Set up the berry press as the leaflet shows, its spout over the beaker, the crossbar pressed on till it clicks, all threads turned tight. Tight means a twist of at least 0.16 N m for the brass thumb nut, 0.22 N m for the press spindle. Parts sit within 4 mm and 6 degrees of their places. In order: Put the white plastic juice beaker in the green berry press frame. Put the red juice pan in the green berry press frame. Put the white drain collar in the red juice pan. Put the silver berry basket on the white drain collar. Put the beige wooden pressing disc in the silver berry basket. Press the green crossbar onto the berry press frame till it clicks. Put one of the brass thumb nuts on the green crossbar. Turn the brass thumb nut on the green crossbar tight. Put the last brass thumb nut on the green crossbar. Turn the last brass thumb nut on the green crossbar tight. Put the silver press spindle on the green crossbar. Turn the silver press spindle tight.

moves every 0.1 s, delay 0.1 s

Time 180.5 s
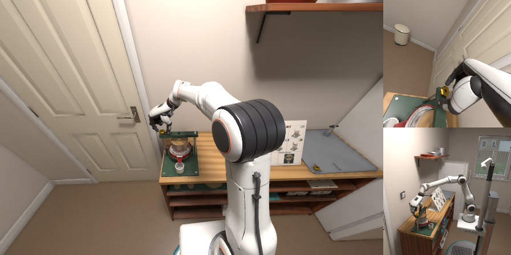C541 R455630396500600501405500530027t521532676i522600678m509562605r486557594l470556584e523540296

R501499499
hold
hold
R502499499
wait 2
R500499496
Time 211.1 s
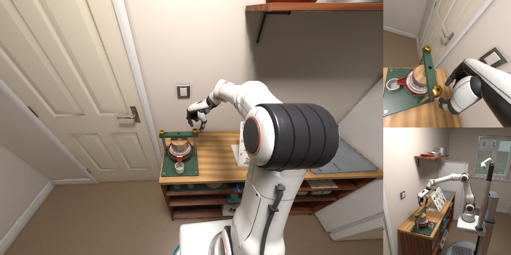C541 R502629403502600500421501561029t517530677i522600678m509562605r486557594l470555585e534537288

R478498482
R477499484t508505500
R487499481t510512500
R504499476t508518499
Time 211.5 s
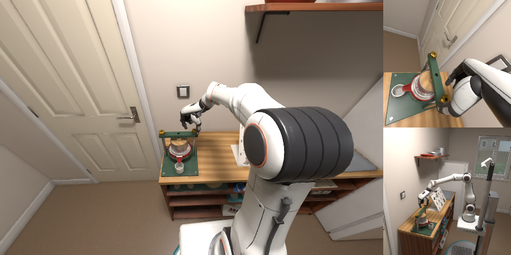C541 R496629397501600500421501561033t522527677i522601678m509562605r486557594l470555585e533535282

R520499479t502510499
R527499488t499501500
R527500502t497497500
R524500514
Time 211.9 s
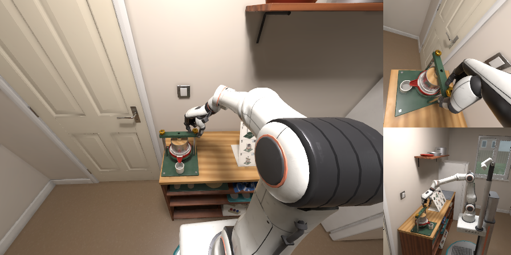C541 R505629392500600501421499561026t523534677i522602679m509562605r486557594l470555585e535534277

R524500517
R526501514i499492499
R513501516i500487498
R494500522i501487498
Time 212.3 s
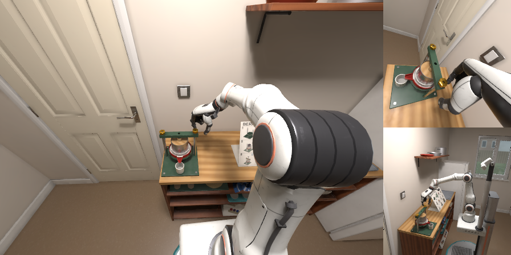C541 R512629401500600501421500561027t521532676i522600678m509562605r486557594l470555585e536535284

R480500519i500497499
R474500510i500501500
R475498496i499503501
R477498485
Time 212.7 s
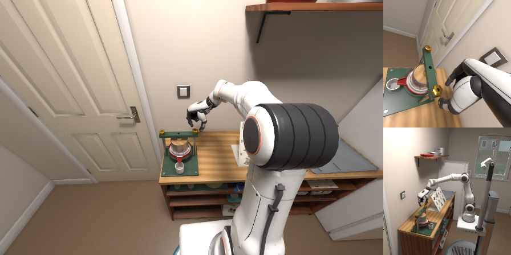C541 R502629403502600500421501561029t517530677i521600678m509562605r486557594l470555585e534537288

R478498482
R477499484t507505500
R488499481t510513500
R504499477t507518499
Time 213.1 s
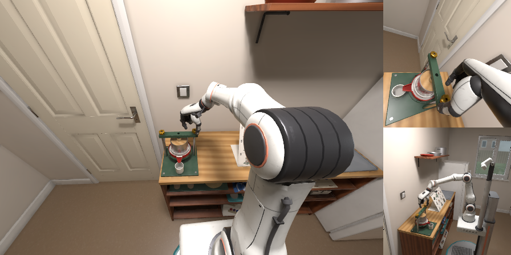C541 R496629397501600501421501561032t521527677i521601678m509562605r486557594l470555585e533535282

R520499480
R528500488t499500500
R527500502t498497500
R523500514
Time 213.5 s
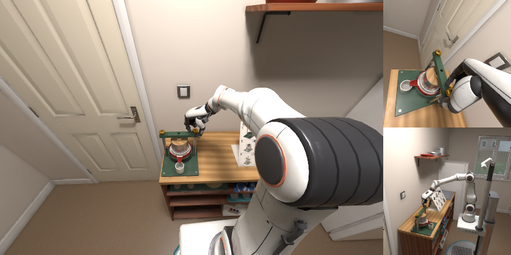C541 R506629393500600501421499561029t522534677i522606679m509562605r486557594l470555585e535534277

R524500517t499498500
R526501514t499499500i500491499
R513500516i501487498
R494499522i501488498
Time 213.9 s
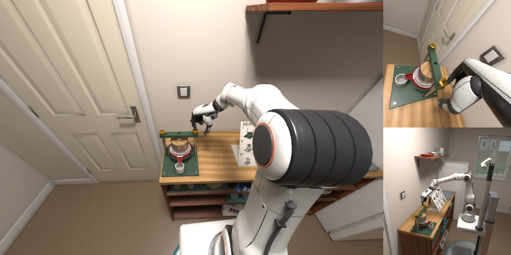C541 R513629399500600501421500561027t522532677i521601678m509562605r486557594l470555585e536535284

R480500519i500497499
R474500510i500502500
R475499496i500503501
R477499485
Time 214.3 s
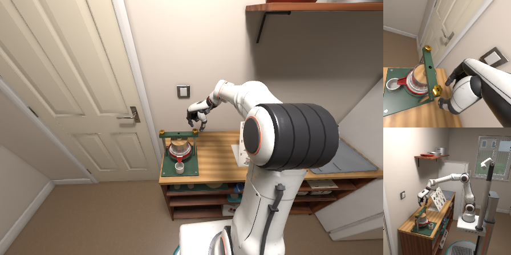C541 R503630404501600500421501561028t520532677i522600678m509562605r486557594l470555585e534537288

R479499483
R477499484t507505500
R487499481t510512500
R504499476t508518499
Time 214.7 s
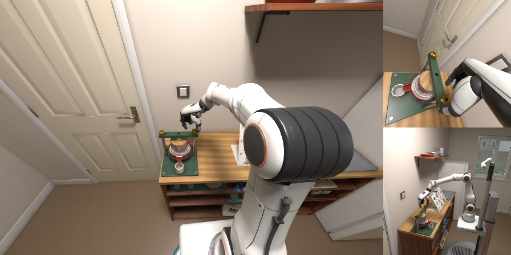C541 R496630397501600501421501561033t521527677i522601678m509562605r486557594l470555585e533535282

R520499480t503510499
R527499488t499501500
R527500502t497497500
R524500513
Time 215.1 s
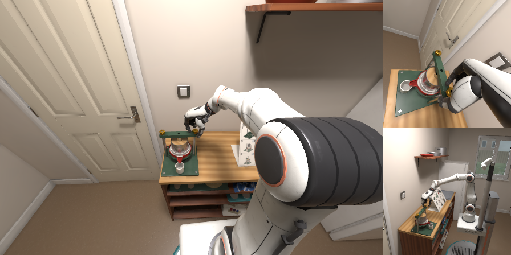C541 R505629392500600501421499561026t523534677i522603679m509562605r486557594l470555585e535534277

R524500517
R525501514i499491499
R513501516i500487498
R495500521i501487498
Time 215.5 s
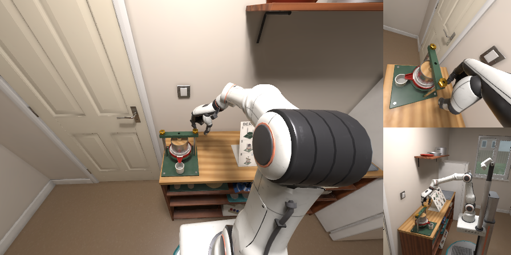C541 R512630399500600501421500561027t521533677i521601678m509562605r486557594l470555585e536535284

R480500520i500497499
R474500511i500502500
R475499496
R477498484
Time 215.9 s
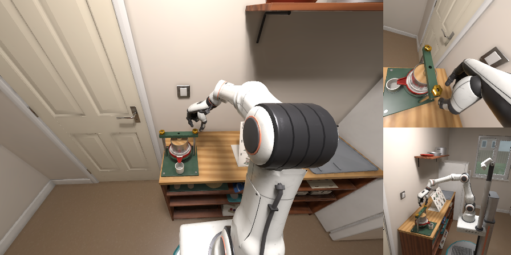C541 R503630404501600500421501561027t520532677i522600677m509562605r486557594l470555585e534537289

R478498482i499501501
R477499484t507505500
R488499483t510512499
R507499481t508518499
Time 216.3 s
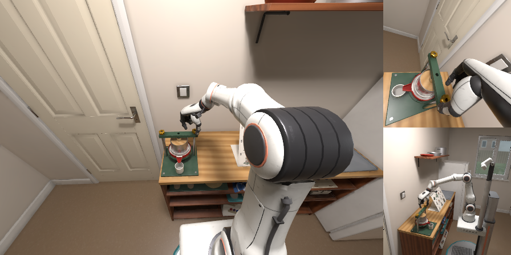C541 R496630397501600501421501561033t521527677i521601678m509562605r486557594l470555585e533535282

R520499492t504512499
R524499508t499501500
R517500513t497497500
hold
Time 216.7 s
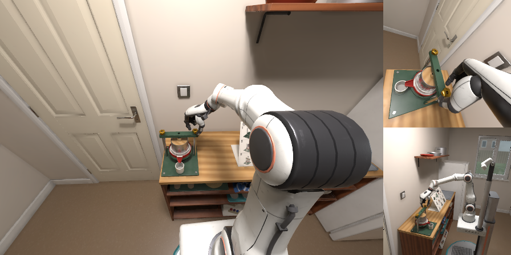C541 R504630398501600501421500561025t523535676i521601678m509562605r486557594l470555585e535535282

R501499500
Rt499499500
R500499498
R493499490
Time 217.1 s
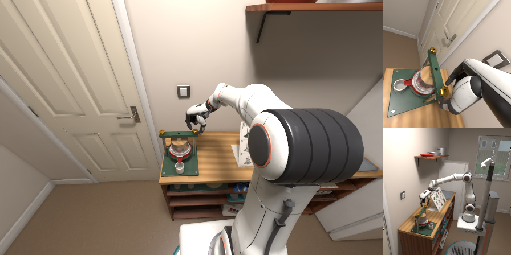C541 R504630398501600501421500561027t521533676i521601678m509562605r486557594l470555585e535535283

R485498479
R494498479
R512498488
R522499502
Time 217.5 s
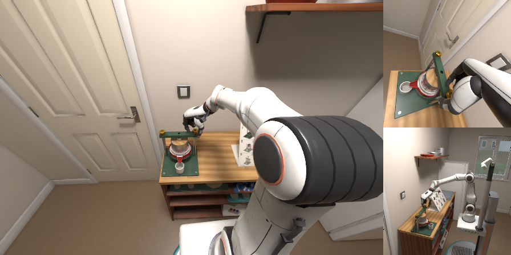C541 R503629391501600501421500561027t521533676i521601678m509562605r486557594l470555585e535534276

R523500514499500501500
R523500517
R526501515i500491498
R513501516i501487498
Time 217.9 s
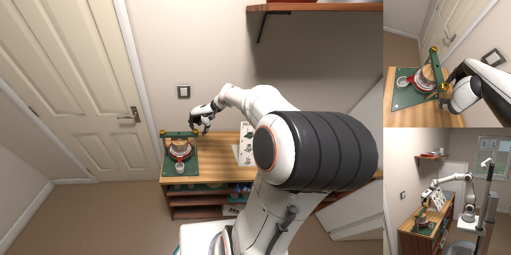C541 R512629397500600500421500561031t521533676i520609679m509562605r486557594l470555585e536535282

R494500521i501487498
R480499519i500496500
R474499511i499501500
R475499497
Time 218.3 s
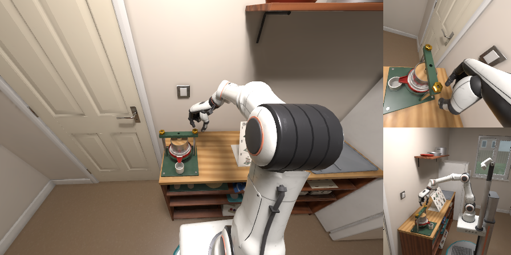C541 R505630405501600499421501561026t521532676i521598678m509562605r486557594l470555585e535537289

R477499485i500502500
R478498482t502501500
R477499483t508506500
R487499481t511513500
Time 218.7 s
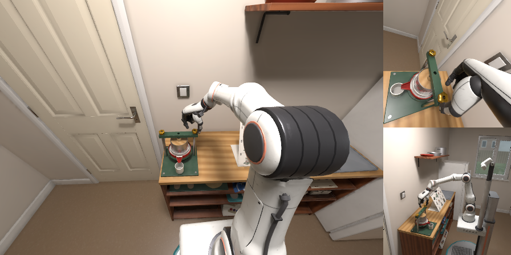C541 R496630399501600500421501561040t517519677i522600678m509562605r486557594l470555585e533535284

R504499476t508518499
R520499479t503508499
R528499488t499500500
R527500502t497497500
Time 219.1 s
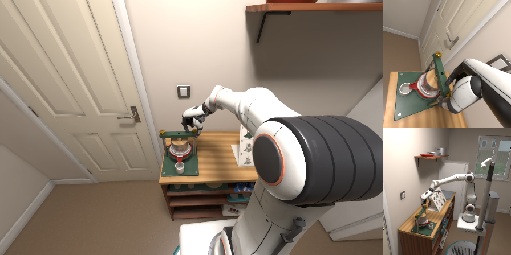C541 R502629391500600501421499561024t524536676i522600678m509562605r486557594l470555585e535534276

R524500514
R524500517i499499500
R526501514t499499500
R513501516i500488499
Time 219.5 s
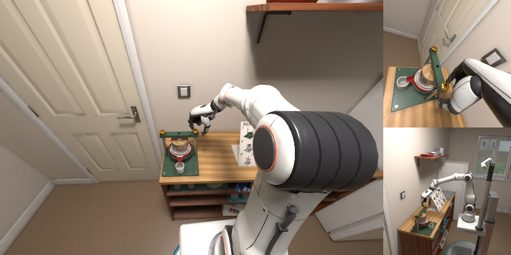C541 R512630397500600501421500561031t522533676i520609679m509562605r486557594l470555585e536535282

R494500521i501487499
R480500519i500495500
R474500511i500501500
R475499497
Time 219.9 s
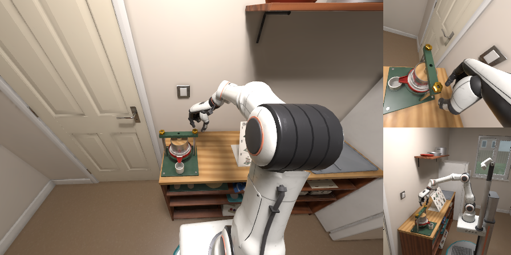C541 R505630404501600499421501561026t521532676i521599678m509562605r486557594l470555585e535537289

R477498485
R478498482
R477499484t508506500
R487499481t511513500
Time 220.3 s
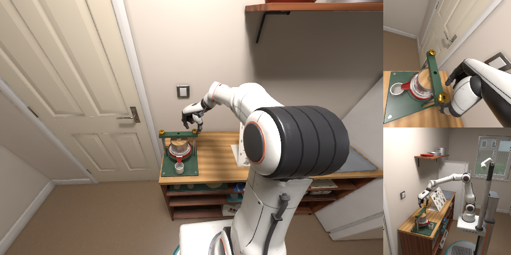C541 R496630399501600500421501561041t518519677i522600678m509562605r486557594l470555585e533535284

R505499476t507518499
R520499479t502509499
R527499488t499500500
R527500502t497497500
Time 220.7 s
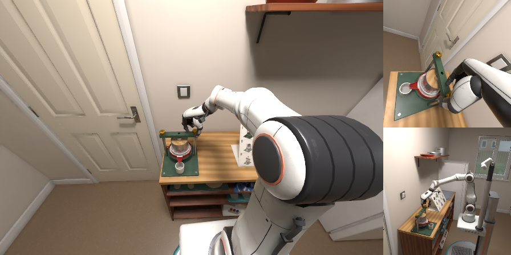C541 R504630391500600501421499561025t523535676i522600678m509562605r486557594l470555585e535534276

R524500514
R523500517
R526501514i499492499
R514501516i500488499
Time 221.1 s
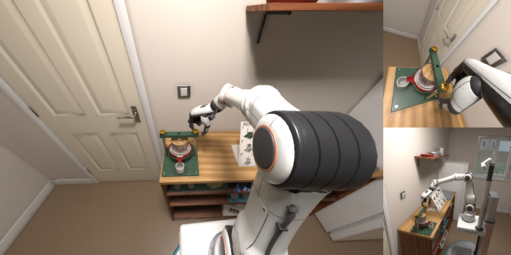C541 R512630398500600500421500561029t521533676i521606678m509562605r486557594l470555585e536535282

R495500521i501487499
R480500519i500496500
R474499510i500501500
R474499496
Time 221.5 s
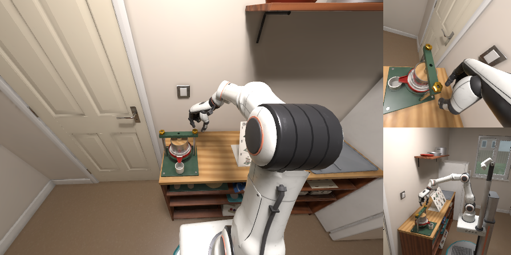C541 R505630404501600499421501561026t521533676i521599678m509562605r486557594l470555585e535537289

R477499485i500502500
R478499482
R477499484t508506500
R487499481t511513500
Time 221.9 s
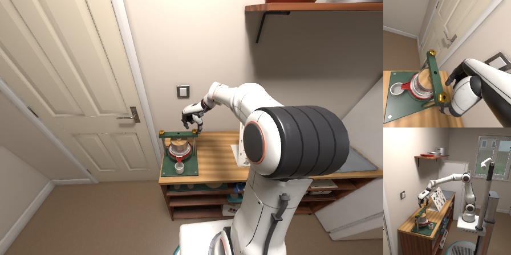C541 R496630399501600500421501561040t518519677i522600678m509562605r486557594l470555585e533535284

R505499477t507518499
R520499480t502508499
R527499488t499500500
R527500502t497497500
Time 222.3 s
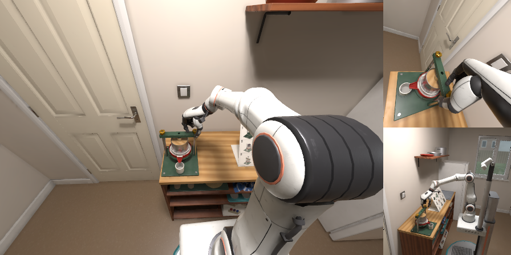C541 R502630391500600501421499561024t524536676i522600678m509562605r486557594l470555585e535534276

R524500513
R524500516
R526501514i499493499
R513501516t500499500i500487499
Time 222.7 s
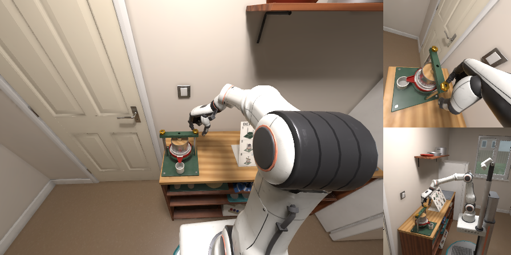C541 R512630398500600500421500561029t522533676i521606678m509562605r486557594l470555585e536535282

R495500522i501487499
R480500519i500495499
R474500510i500501500
R475499496
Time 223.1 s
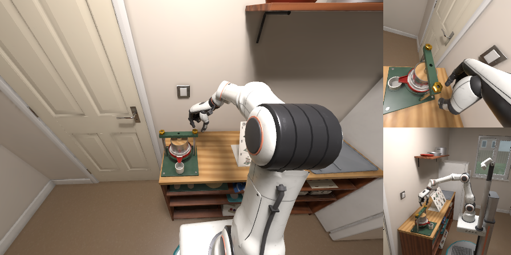C541 R504630404501600499421501561026t521532676i522599678m509562605r486557594l470555585e535537289

R478498485
R478498482i500501500
R477499484t507506500
R488499483t509514499
